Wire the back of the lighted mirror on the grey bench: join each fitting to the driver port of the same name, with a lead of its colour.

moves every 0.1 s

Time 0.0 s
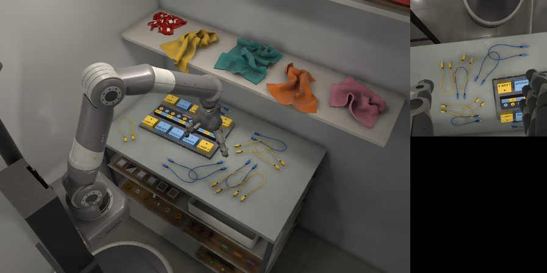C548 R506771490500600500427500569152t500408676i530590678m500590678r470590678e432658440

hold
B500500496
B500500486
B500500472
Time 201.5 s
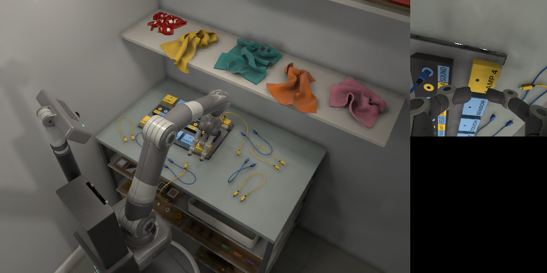C548 R503827540478598503463494407021t500477658i530625657m500521660r470624657e463729462

hold
hold
hold
R498500497500494499500m500499499
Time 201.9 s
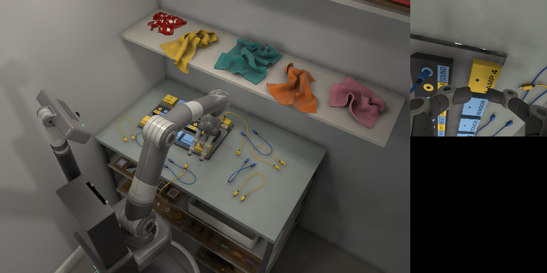C548 R503827540478598502464494407021t500477658i530625657m500521660r470624657e463729462

R495500493500488498500t500502499i500497503m500496498r500497502
R491500488500480497500t500501500i500499500m500498500r500500499
R487500484500473496500t500503499i500497503m500496499r500497503
R485499481500469495500t500500501i500501499m500501501r500503498
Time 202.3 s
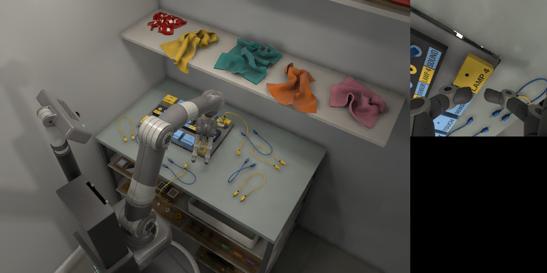C548 R500828535483598497492495400017t500478657i530621660m500519659r470623658e460727459

R484499480501467495500i500505496
R485501480502466495500i500504496
R484502480502466495500i500502498
R484504480502467495500
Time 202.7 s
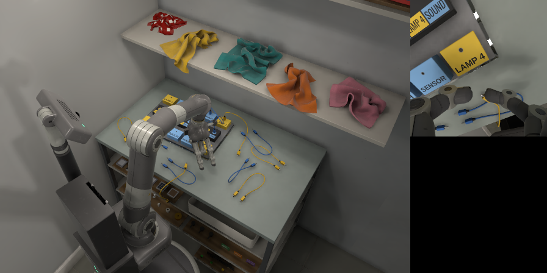C548 R492828525495600494548497412018t500478658i530625657m500520660r470625657e452723450

R484506480503466496500
R485508480504466497500
R484509480504467498500
R485509481504469498500
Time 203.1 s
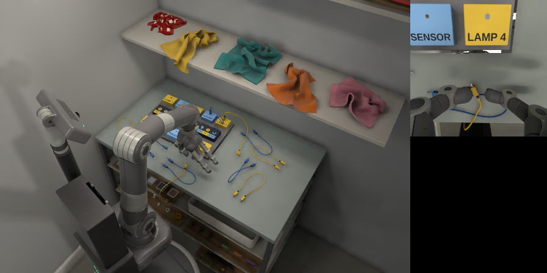C548 R485832516502600499585498448018t500478658i530625657m500520660r470625657e443719440

R487508483504471499500
R490506487503478500500
R494504491502486500500
R497502496
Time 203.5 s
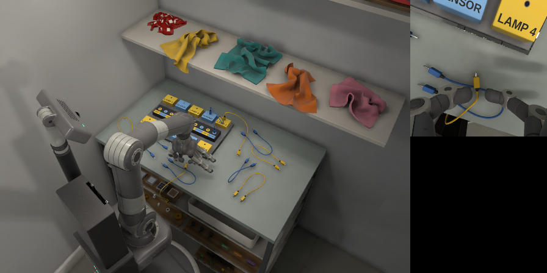C548 R481834511503600505597498475018t500478658i530625657m500520660r470625657e437718432

R499501499500499500500
hold
R500500500
R500500500
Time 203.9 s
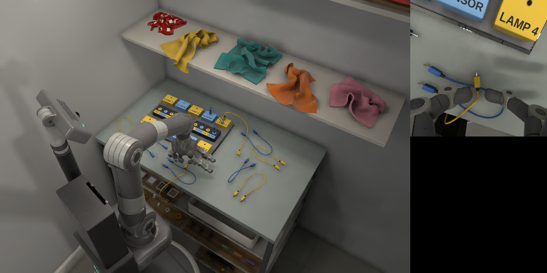C548 R481835511503600504597498475018t500478658i530625657m500520660r470625657e437718432

R500505500
R500510501500500501500
R500516501
R500518501
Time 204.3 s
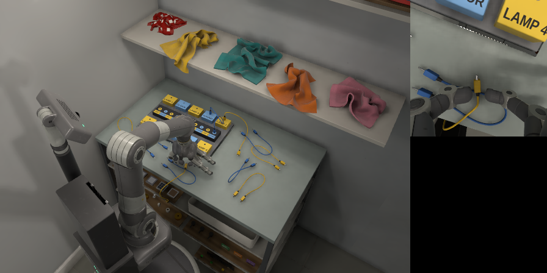C548 R481839512502600504597499475018t500478658i530625657m500520660r470625657e439719435

R499516500
R500513500
R500507500
hold
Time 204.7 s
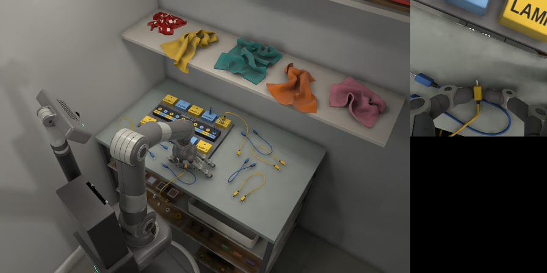C548 R481844512502600504597499475018t500478658i530625657m500520660r470625657e441719437

hold
R500502500t500505500m500495500
R499502500
hold
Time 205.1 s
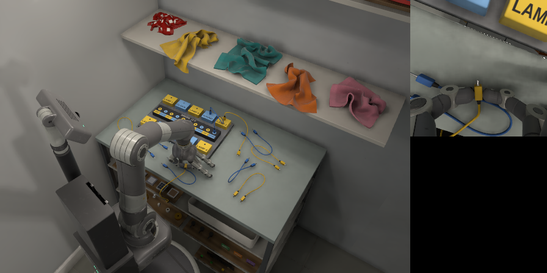C548 R480844512502600504597499475011t500481657i530625657m500516660r470625657e441719437

Rt500503500m500495500
R501502499t500500499i500499501m500497499r500499501
Rt500506497i500494505m500488494r500496503
Rt500511494i500493506m500481489r500493506
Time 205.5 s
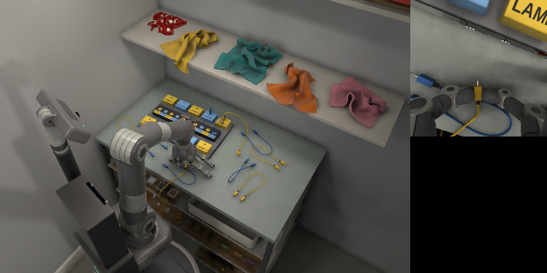C548 R480845512502600504597499475007t500482657i530622659m500513659r470622659e441719437

Rt500513493i500493506m500479487r500492506
Ri500492506m500480488r500492506
Rt500513493i500492506r500492506
Ri500492506r500492506
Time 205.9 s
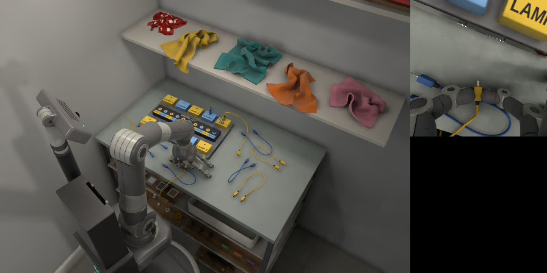C548 R481845512503600504597498475006t500483656i530616664m500512659r470619662e441719437

Ri500492505r500492506
hold
Ri500492505r500492506
Ri500492505
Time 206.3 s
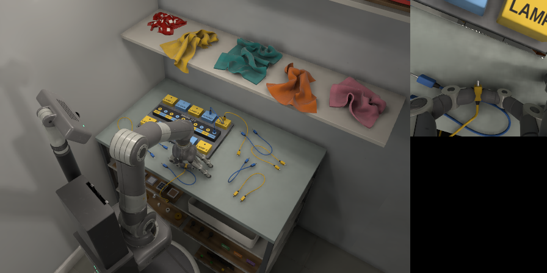C548 R481844512504600504597498475006t500483656i530613666m500513659r470617663e441719437

Ri500507495r500507494
Ri500512490r500512490
Ri500512490m500479488
Rt500513494i500511490r500509491
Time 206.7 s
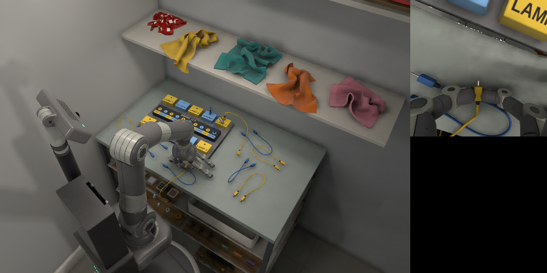C548 R481845512502600504597499475006t500483656i530624657m500513659r470627654e441719437

Ri500505496r500501499
Ri500501499r500498502
Ri500498502m500479487
hold
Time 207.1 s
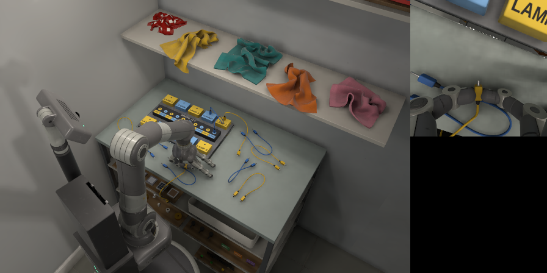C548 R481845512502600505597499475006t500484657i530626656m500513659r470627655e441719437

hold
hold
R500498500
R500494500
R500486500
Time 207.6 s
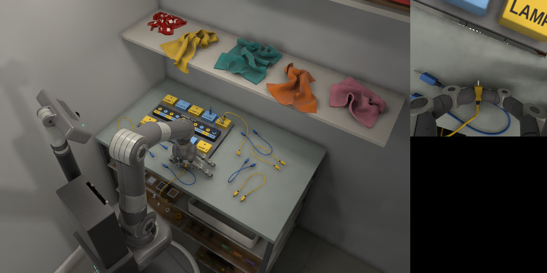C548 R480843512502600504597499475006t500484657i530626656m500513659r470626655e441719437

R500478500
R501470500500502500500
R502464500499503500500
R503457500498504501500
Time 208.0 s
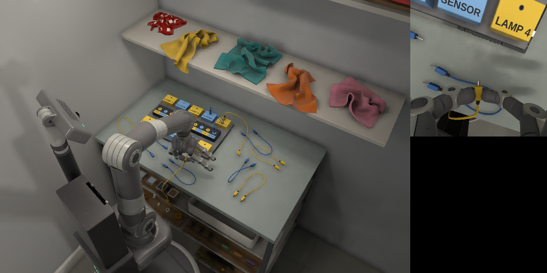C548 R481828512502600504596499472006t500484657i530626656m500513659r470626655e436718431

R503454500498506501500
R503452499498506501500
R503452499498506501500
R505453499498507501500
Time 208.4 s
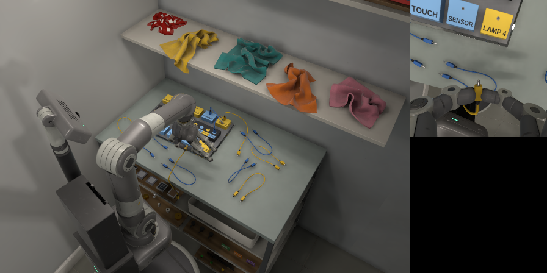C548 R482807511501600502593500463006t500484657i530626656m500513659r470626655e433718427

R506453500498509501500
R507454499498511501500
R508456499499512501500
R509457498499513501500
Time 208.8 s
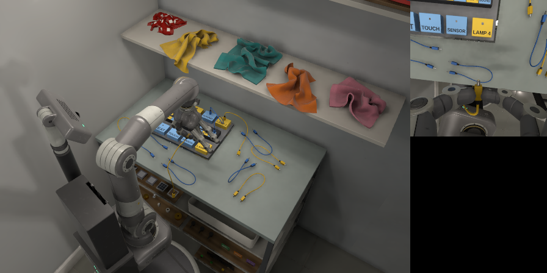C548 R485789511501600501587500450006t500484657i530626656m500513659r470626655e432718426

R510457498499514501500
R510458498499514500500
R511460498499514500500
R514464497500515500500
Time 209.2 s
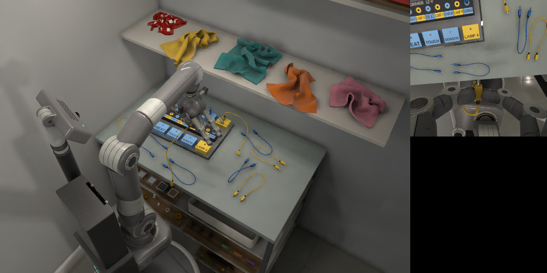C548 R490768509500600500572500430006t500484657i530626656m500513659r470626655e435718429

R518469496500515500500
R522474493499516501500
R525479493499516501500
R525482493500515500500
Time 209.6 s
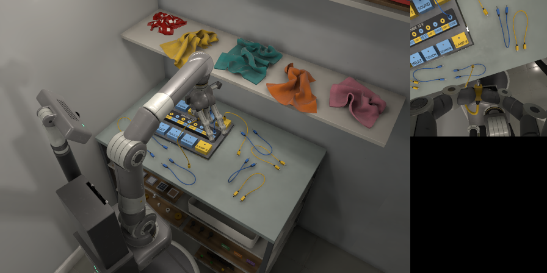C548 R500757506500600500553500415006t500484657i530626656m500513659r470626655e440719433

R522483493500514500500
R516487495500510500500
R511492497500506500500
R505497498499503500500
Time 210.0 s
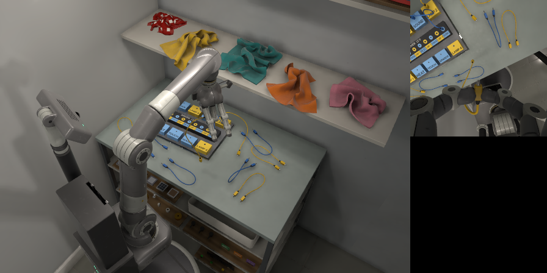C548 R506752504500600500541500409006t500484657i530626656m500513659r470626655e444719436

hold
hold
hold
hold
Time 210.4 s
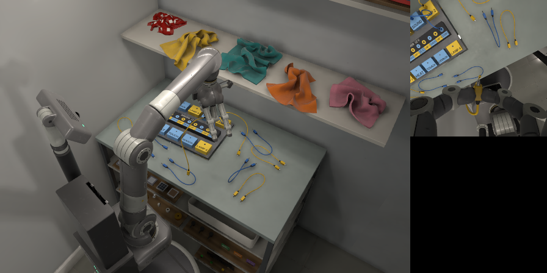C548 R506752504500600499540500409006t500484657i530626656m500513659r470626655e444719437

hold
hold
hold
hold
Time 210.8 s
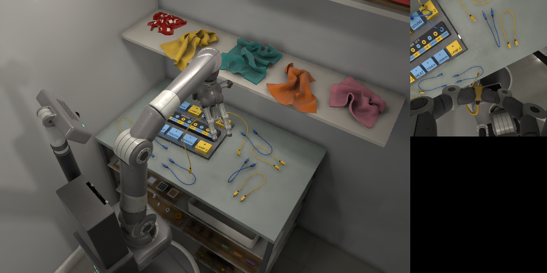C548 R506752504500600499540500409006t500484657i530626656m500513659r470626655e444719437

hold
hold
hold
hold
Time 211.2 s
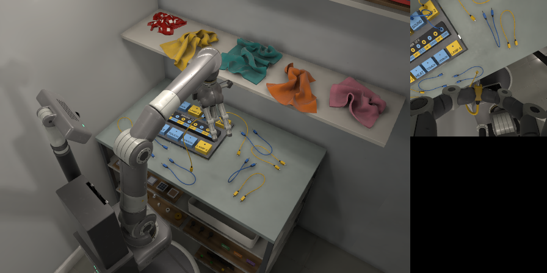C548 R506752504500600499541500409006t500484657i530626656m500513659r470626655e444719437

hold
hold
hold
hold
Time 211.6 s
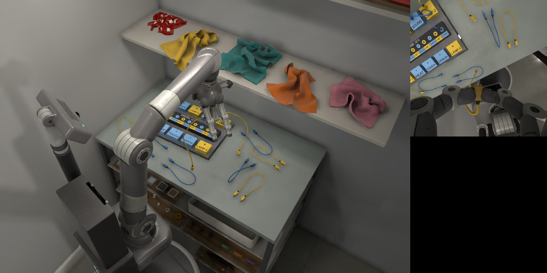C548 R506752504500600499540500409006t500484657i530626656m500513659r470626655e444719437

hold
hold
hold
hold
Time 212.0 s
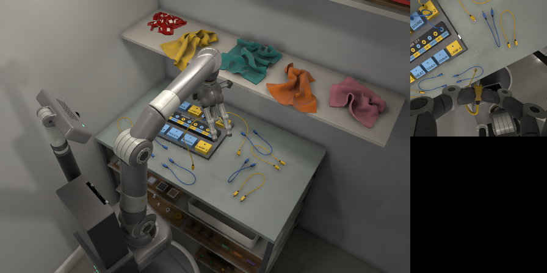C548 R506752504500600499540500409006t500484657i530626656m500513659r470626655e444719437

hold
hold
hold
hold
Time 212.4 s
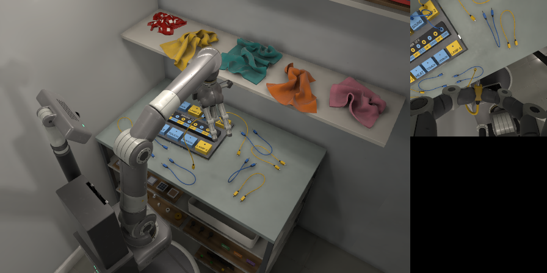C548 R506752504500600499541500409006t500484657i530626656m500513659r470626655e444719437

hold
hold
hold
hold
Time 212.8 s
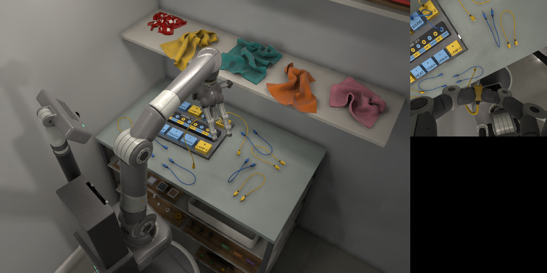C548 R506752504500600499541500409006t500484657i530626656m500513659r470626655e444719437

hold
hold
hold
hold
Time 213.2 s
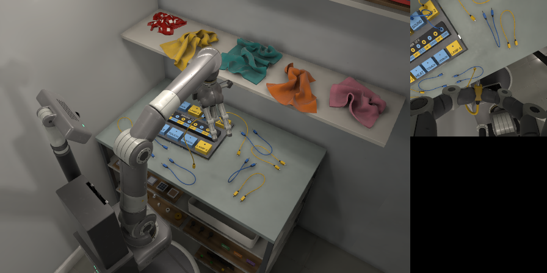C548 R506752504500600499540500409006t500484657i530626656m500513659r470626655e444719437

hold
hold
R500506498500505501500
R500515496500511502500
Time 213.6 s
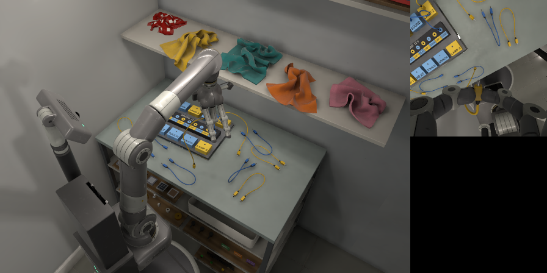C548 R506753504499600499538500407006t500484657i530626656m500513659r470626655e444719436

R501526493499517504500
R501536491498522507500
R502542493498524509500
R503544496499522511500
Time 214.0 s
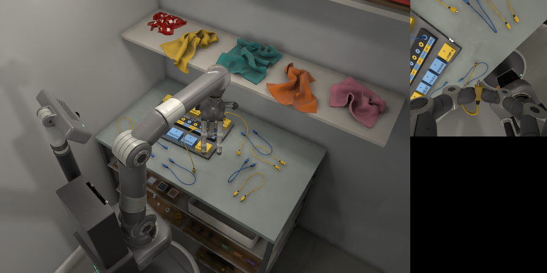C548 R506771501487599500503500400006t500484657i530626656m500513659r470626655e443719435

R504544499500518513500
R505545502501516514500
R505544505502514515500
R503542509503513516500
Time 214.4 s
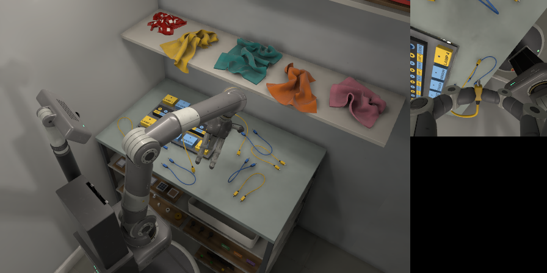C548 R507790502465594507479500402006t500484657i530626656m500513659r470626655e450720439

R502538516504512516500
R500533523505510515500
R498530530505509515500
R496528535506508515500
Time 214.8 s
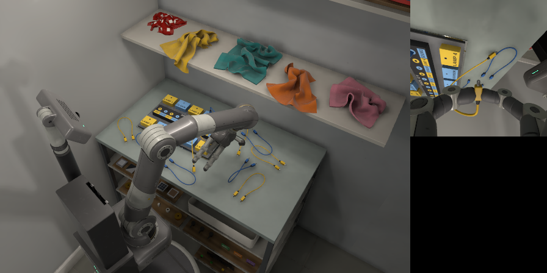C548 R507805514446582520464499407006t500484657i530626656m500513659r470626655e462724446

R495526537507507515500
R494525537507506515500
R493526537507505514500
R491527536507503513500
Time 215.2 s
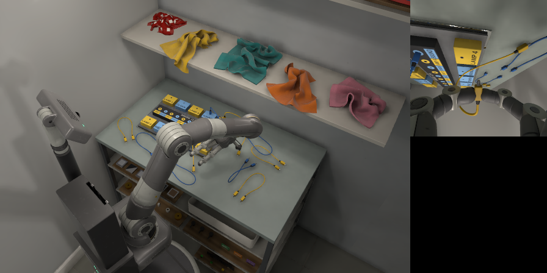C548 R504817530431565532457499410006t500484657i530626656m500513659r470626655e475731456

R490527532507502511500
R491526526506501509500
R494521517504500506500
R497514510502500503500
